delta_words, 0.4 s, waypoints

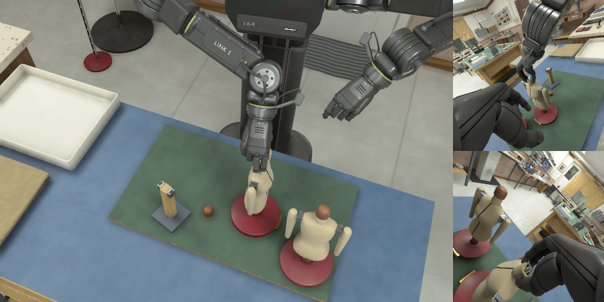R 76 875 597, -1 100 -2, -18 -2 -98, 18, tips 13 22 104, 19 53 105, 5 53 105, -8 36 47, -18 35 43. L 244 805 696, -22 95 23, 73 0 68, 24, tips 12 -14 104, 13 -64 106, 5 -37 62, -8 -34 56, -18 -33 50. Base. Camera 1149, 0 81 58, 100 0 0

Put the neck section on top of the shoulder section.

R left 1 down 6 tipaway 0 close 15t501518494i499492497m500492497r500500500l500500500 L right 0 open 1t500500500i500501500m500500500r500500500l500500500 B500500500
